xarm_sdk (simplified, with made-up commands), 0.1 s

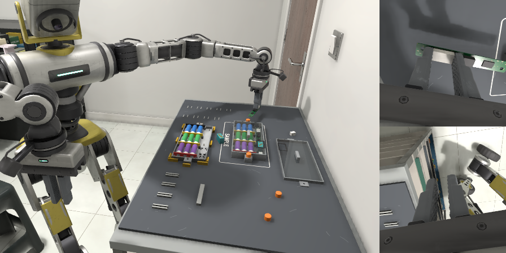R 400 -179 120, 0 0 -100, -77 -64 0, 15. L 331 680 61, 0 0 -100, 27 -96 0, 27. Base. Camera 903 -313 516, -62 64 -45, 71 71 1
right.set_servo_cartesian([400.0, -179.0, 119.6, 179.9, 0.2, -50.3])
right.set_gripper_position(114)
left.set_servo_cartesian([330.6, 680.4, 60.9, 179.9, -0.1, 15.8])
left.set_gripper_position(209)
base.move(0.0, 0.0, 0.0)

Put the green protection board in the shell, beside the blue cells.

right.set_servo_cartesian([399.8, -179.1, 119.7, 180.0, 0.2, -50.3])
left.set_servo_cartesian([325.8, 640.8, 75.7, 179.9, 0.0, 18.3])
left.set_gripper_position(171)
